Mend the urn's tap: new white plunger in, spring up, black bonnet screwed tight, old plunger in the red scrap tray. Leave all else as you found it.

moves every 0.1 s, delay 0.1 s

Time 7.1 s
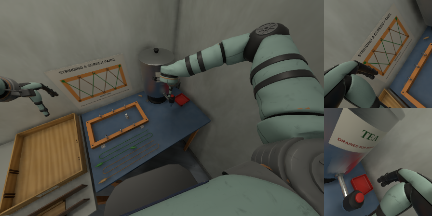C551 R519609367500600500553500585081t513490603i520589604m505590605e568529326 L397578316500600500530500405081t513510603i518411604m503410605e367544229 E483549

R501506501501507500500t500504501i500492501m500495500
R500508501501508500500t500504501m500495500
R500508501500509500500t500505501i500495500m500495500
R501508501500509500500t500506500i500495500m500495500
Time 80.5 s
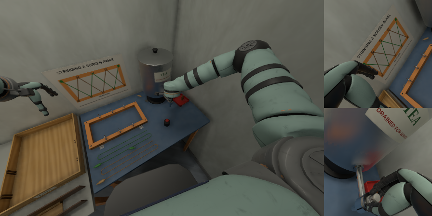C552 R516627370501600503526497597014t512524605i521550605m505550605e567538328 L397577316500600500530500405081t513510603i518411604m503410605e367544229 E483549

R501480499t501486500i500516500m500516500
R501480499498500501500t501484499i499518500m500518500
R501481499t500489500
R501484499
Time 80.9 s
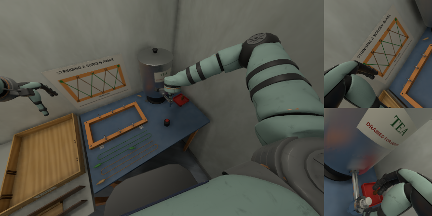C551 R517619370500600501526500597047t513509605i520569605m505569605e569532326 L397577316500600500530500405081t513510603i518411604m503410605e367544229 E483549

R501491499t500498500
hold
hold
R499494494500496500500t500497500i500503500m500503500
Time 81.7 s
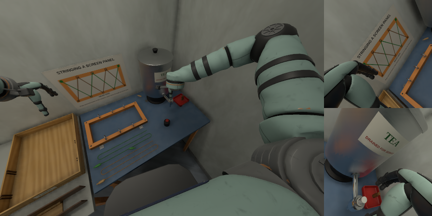C551 R516613365500600500513500599070t512498605i520581605m505581605e573528325 L397577316500600500530500405081t513510603i518411604m503410605e367544229 E483549

R497497484500482500500
R497501486499482500500t500499500
R497505487499482500500
R498509488500482500500
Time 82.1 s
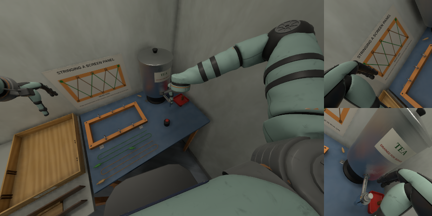C551 R513613358500600500481500598081t512492604i520587605m505587605e579527322 L397577316500600500530500405081t513510603i518411604m503410605e367544229 E483549

R499513489500482501500
R499517490500483501500
R499519491500483500500
R499522491500482500500
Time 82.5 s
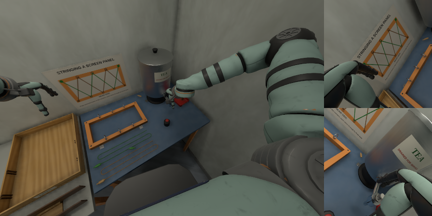C551 R512620354500600500456500590081t512492604i520587605m505587605e582532322 L397577316500600500530500405081t513510603i518411604m503410605e366544229 E483549

R499523492500482501500
R499523492500482501500
R499523491499483500500
R499523492499483500500e500519502
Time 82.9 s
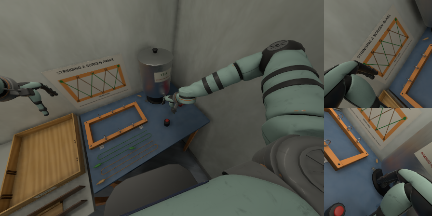C551 R511631350500600500432500574081t512492604i520587605m505587605e583539323 L397577316500600500530500405081t513510603i518411604m503410605e367544229 E483549

R499522492500482501500e504522500
R499522492501482501500e502521500
R499521492500484500500e498517501
R500517493500487500500
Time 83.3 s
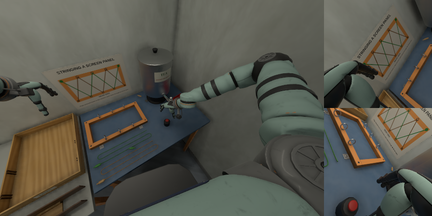C551 R511641347500600500415500553081t512492604i520587605m505587605e583548324 L397577316500600500530500405081t513510603i518411604m503410605e366544229 E483549

R500511495500490500500
R500505497500495500500
hold
hold
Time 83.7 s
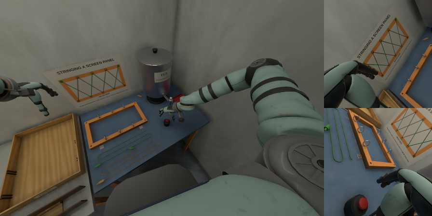C551 R510646346500600500409500542081t512492604i520587605m505587605e582550324 L397578316500600500530500405081t513510603i518411604m503410605e367544229 E483549

hold
R501509499t500508501i500496500m500494500
R501519499e501524498
R501522498i500496500m500494501e503529496
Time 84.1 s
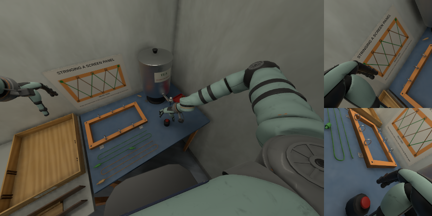C551 R510650346500600500409500542072t513498605i520583606m505582605e582554324 L397578316500600500530500405081t513510603i518411604m503410605e367544229 E483549

R502523498t500504500i500496500m500494501e503528495
R502521498t500504500i500495500m500495500e501526495
R501517498m500496500e501522495
R501510498t500504500i500496500m500495500e501513496
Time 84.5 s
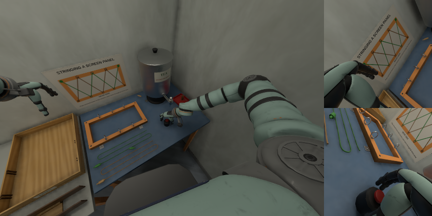C552 R511659345500600499409501542063t513502605i520578605m505577605e583563322 L397577316500600500530500405081t513510603i518411604m503410605e366544229 E483549

Rt500504500i500496500m500495500e501506498
Ri500495500m500495500
Rt500504500i500496500m500495500
R500498500i500495500m500495500
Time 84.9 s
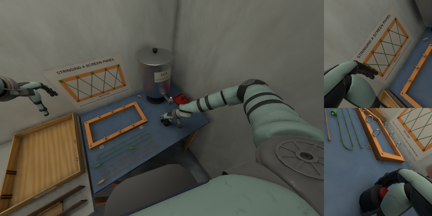C551 R511661345500600500409500542054t513506605i520573605m505571605e583567321 L397577316500600500530500405081t513510603i518411604m503410605e366544229 E483549

Rt500503500i500495500m500495500
Rt500504500i500495500m500495500
Ri500495500m501495500
Rt500504500i500495500m501495500
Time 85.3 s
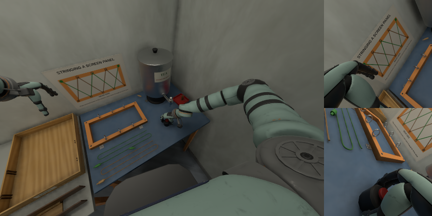C551 R511661345500600500409500542044t513510605i520567605m505565606e583566321 L397577316500600500530500405081t513510603i518411604m503410605e367544229 E483549

Rt500504500i500495500m500494500
Rt500499500i500495500m500499500
Ri500495500
Rt500504500i500499500m500497499
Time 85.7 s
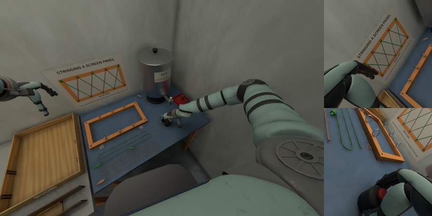C551 R511661345500600500409500542039t513510605i520562606m505562606e583566321 L397577316500600500530500405081t513510603i518411604m503410605e367544229 E483549

Rt501513498i500497499m500493498
Rt501514498i500497499
Rt501511498m500495498
R501497499t501512498i499494499m500493498
